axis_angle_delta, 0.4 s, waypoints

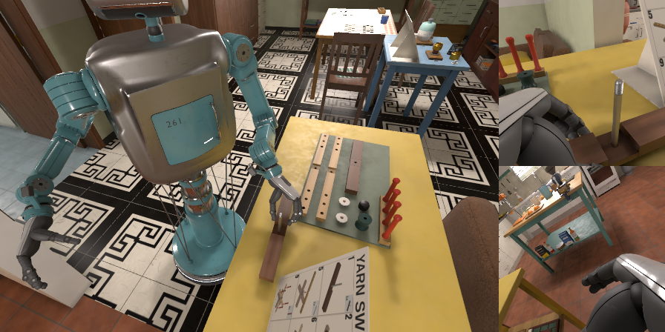R 243 -455 108, 83 44 -35, 35 -89 -30, 96, tips 15 -12 123, 21 106 124, 4 106 125. L 460 109 36, 32 -47 -82, -83 -56 0, 34, tips 15 -22 124, 20 -70 125, 4 -70 125. Base. Camera 759 -207 678, -60 41 -69, 59 81 -4

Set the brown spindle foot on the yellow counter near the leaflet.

right position: 0.0 0.0 0.0
left position: 0.1 0.1 -0.2; rotation: -0.36 -0.83 0.43 0.6; gripper: 1.9; thumb: 0.3 -3.2 -1.1; index: 0.0 2.1 -0.7; middle: 0.0 1.1 -0.4
base: 0.0 0.0 0.0
